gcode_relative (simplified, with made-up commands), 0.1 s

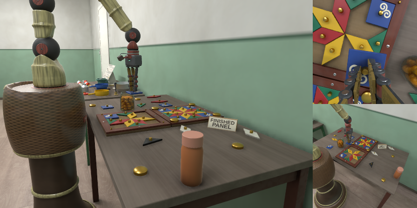R 474 29 175, 0 1 -100, -61 79 1, 12. Base. Camera 524 -1207 371, 6 97 -23, 100 -6 0

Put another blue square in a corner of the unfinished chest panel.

G91 G1 X13.7 Y-19.6 Z-0.1 A0.2 B0.0 C-1.2 S0.0
